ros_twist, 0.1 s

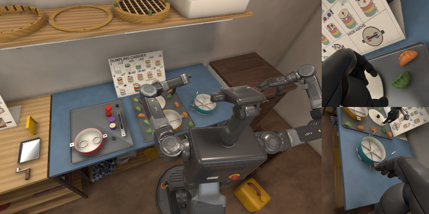R 371 -446 271, 0 0 -100, 34 94 0, 96, tips 15 -12 123, 21 106 124, 4 106 125, -13 107 122, -28 104 102. L 598 132 82, -6 8 -100, -77 -63 0, 26, tips 15 -18 124, 15 -75 125, 6 -43 75, -10 -40 66, -21 -39 60. Base. Camera -262 324 985, 62 -10 -78, -9 -99 5

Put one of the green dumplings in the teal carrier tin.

right_twist: {linear: {x: 0.000, y: 0.000, z: 0.000}, angular: {x: 0.00, y: 0.00, z: 0.00}}
right_gripper: {position: 0.096}
right_thumb: {thumb_x: 0.000, thumb_y: 0.000, thumb_z: 0.000}
right_index: {index_x: 0.000, index_y: 0.000, index_z: 0.000}
right_middle: {middle_x: 0.000, middle_y: 0.000, middle_z: 0.000}
right_ring: {ring_x: 0.000, ring_y: 0.000, ring_z: 0.000}
right_little: {little_x: 0.000, little_y: 0.000, little_z: 0.000}
left_twist: {linear: {x: 0.053, y: -0.031, z: -0.120}, angular: {x: 0.00, y: 0.00, z: 0.04}}
left_gripper: {position: 0.026}
left_thumb: {thumb_x: 0.000, thumb_y: 0.000, thumb_z: 0.000}
left_index: {index_x: 0.000, index_y: 0.000, index_z: 0.000}
left_middle: {middle_x: 0.000, middle_y: 0.000, middle_z: 0.000}
left_ring: {ring_x: 0.000, ring_y: 0.000, ring_z: 0.000}
left_little: {little_x: 0.000, little_y: 0.000, little_z: 0.000}
cmd_vel: {linear: {x: 0.000, y: 0.000}, angular: {z: 0.00}}
